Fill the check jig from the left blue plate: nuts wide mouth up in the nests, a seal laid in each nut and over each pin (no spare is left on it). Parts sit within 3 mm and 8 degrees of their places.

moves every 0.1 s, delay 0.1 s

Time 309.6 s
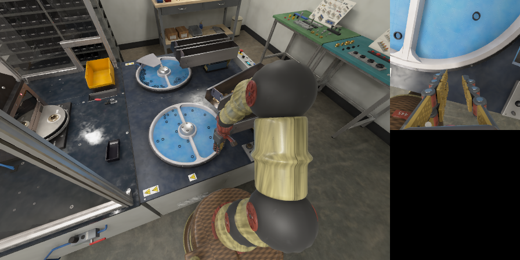C554 R530703363501600500579499562027e533547304

R474502545500503501500
R478503548
R481503549501502501500
R483503549
R484502550501502501500
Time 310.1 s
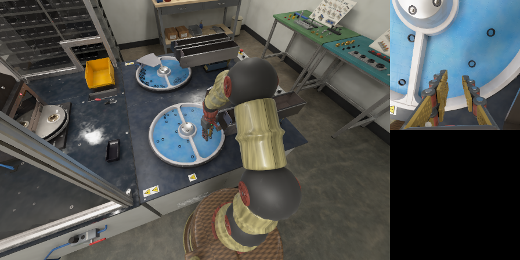C554 R516705387501600499581500558027e527556320

R484503550
R483503549501501501500
R483503549501502500500
R483502549
R483503549502502500500
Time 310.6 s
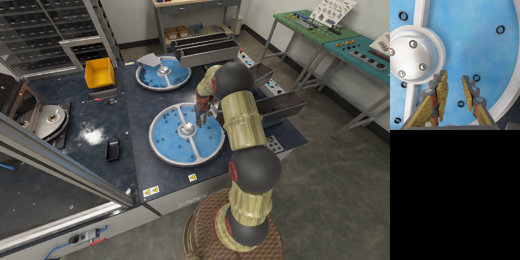C554 R507707414500600499583500556027e522569336

R483503549502502501500
R483503549501502501500
R483503549
R483503548501502500500
R485505545502502500500
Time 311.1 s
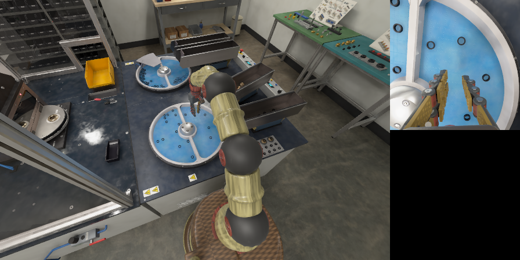C554 R497709441500600498585501553027e517588352

R490511531
R495516515
R499511504
R501502500
hold
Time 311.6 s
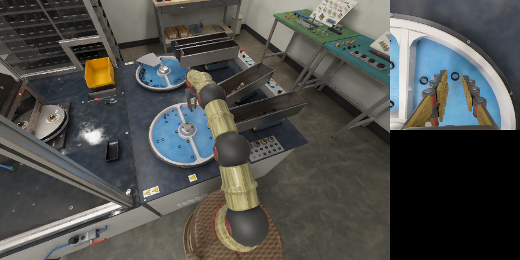C554 R492716455500600499586500552027e514605360

hold
hold
hold
hold
R501498498
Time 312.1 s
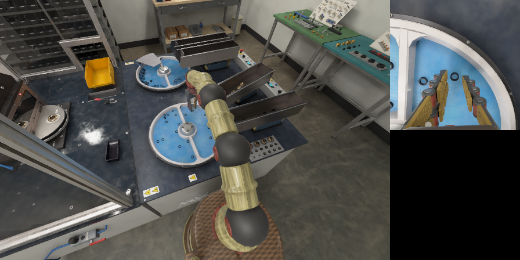C554 R493716456500600500586500552027e514604360

hold
hold
hold
R501504499
R500510500
R500511500
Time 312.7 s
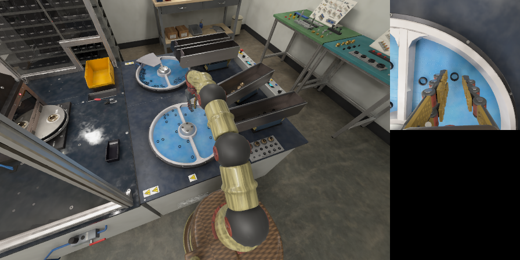C554 R493716456500600500586500552027e514605361

R500507499
R501502499
R501500498
hold
R501500498500500500485
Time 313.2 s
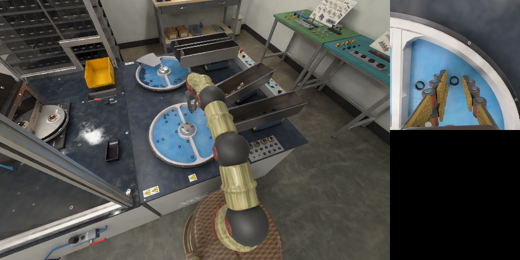C554 R493720456500600500586500552027e514608361

hold
hold
hold
hold
hold
R501499499
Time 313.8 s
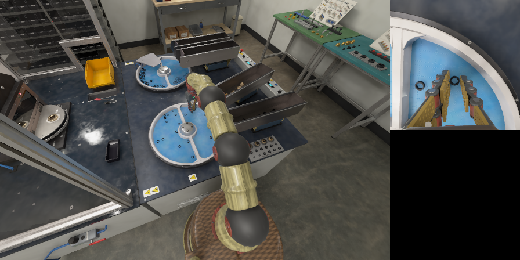C554 R493720456500600500586500552017e514608362

hold
R500497499
R500487499
R501476499
R501472499
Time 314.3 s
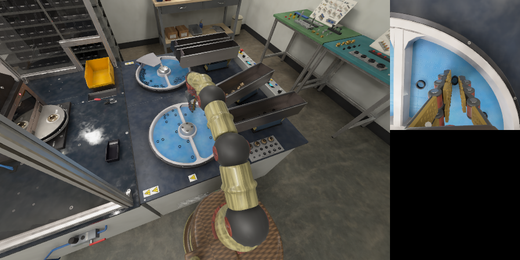C554 R492718456500600500586500552013e514607361

R501476498
R500486498
hold
hold
hold
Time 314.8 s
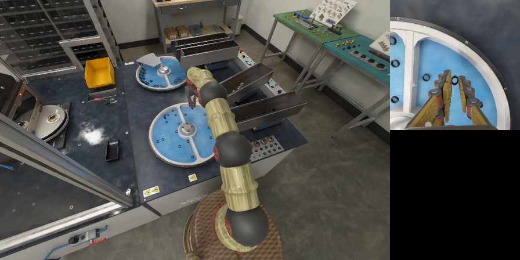C554 R492710456500600500586500552013e514601360

hold
hold
R501497498
R501497498
hold
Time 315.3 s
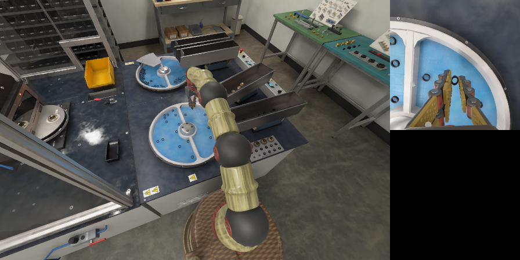C554 R492710456500600500586500552013e514601359

hold
R506498484
R511497469500499500500
R516496456
R518496449500498500500
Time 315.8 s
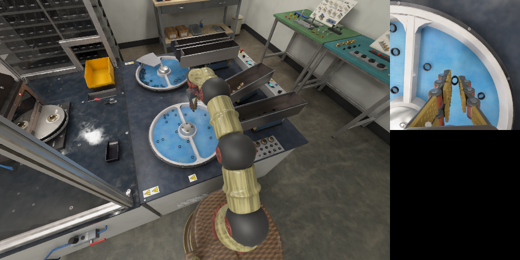C554 R496710447500600501585500552013e516594355

R518497447499498500500
R518498448499498500500
R518499447499498500500
R519498447499498500500
R519497447499498500500
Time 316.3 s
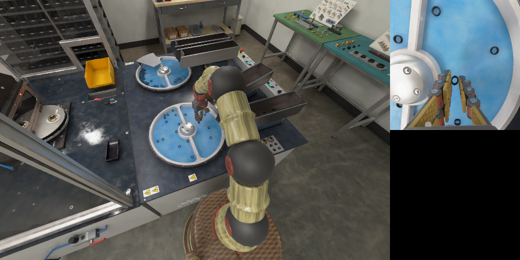C554 R505709419500600501583500555013e521573341

R519497447499498500500
R519497447499498499500
R518498448498498499500
R518498448498498500500
R519498448499498500500
